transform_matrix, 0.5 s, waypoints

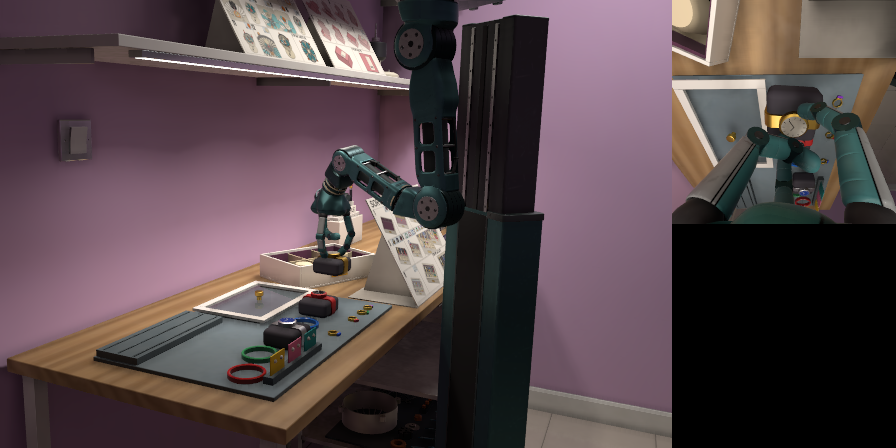R 192 -243 139, 1 0 -100, -23 97 -1, 40, tips 0 30 107, 24 14 154, -24 14 154. Base. Camera 783 1263 489, -37 -91 -17, -93 37 2
matrix: -0.973 -0.230 0.008 0.192 -0.230 0.973 -0.005 -0.243 -0.006 -0.006 -1.000 0.139; gripper: 0.040; thumb: 0.000 0.030 0.107; index: 0.024 0.014 0.154; middle: -0.024 0.014 0.154
base: 0.000 0.000 0.000

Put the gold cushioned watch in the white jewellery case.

matrix: -1.000 0.027 0.002 0.211 0.027 1.000 -0.002 -0.435 -0.002 -0.002 -1.000 0.162; gripper: 0.026; index: 0.005 0.003 0.146; middle: -0.005 0.003 0.146
